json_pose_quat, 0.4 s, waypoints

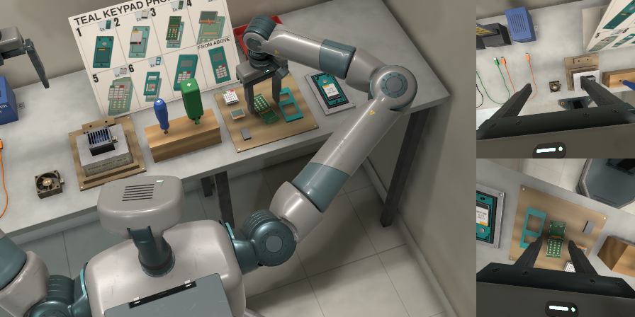R 501 -381 43, 0 0 -100, -17 99 0, 67. L 581 212 264, 0 0 -100, 0 -100 0, 128. Base. Camera -477 -65 1286, 55 -13 -83, -31 -95 -6
{"right": {"position": [0.501, -0.381, 0.043], "rotation": [0.000, 0.085, -0.996, 0.002], "gripper": 0.067}, "left": {"position": [0.581, 0.212, 0.264], "rotation": [0.000, -1.000, 0.000, 0.001], "gripper": 0.128}, "base": [0.000, 0.000, 0.000]}

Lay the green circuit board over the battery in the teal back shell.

{"right": {"position": [0.503, -0.381, 0.031], "rotation": [-0.001, 0.084, -0.996, 0.000], "gripper": 0.055}, "left": {"position": [0.581, 0.212, 0.263]}}
